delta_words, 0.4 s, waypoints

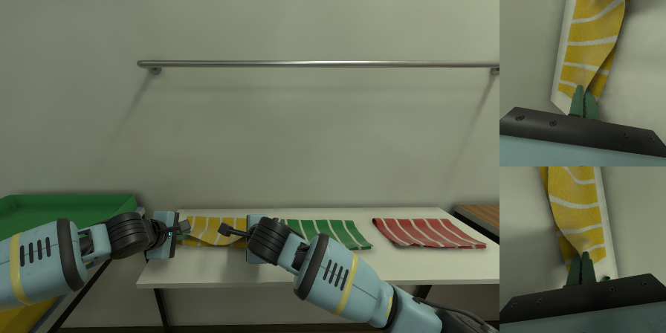R 0 408 459, -18 63 76, 1 -77 64, 2. L -193 407 468, 27 62 73, -1 76 -65, 2. Base. Head 0 22. Camera 415, 0 37 93, 100 0 0

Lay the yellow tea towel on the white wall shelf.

R up 2 away 1 open 22 L up 2 away 1 tipaway 0 open 22 B500500500
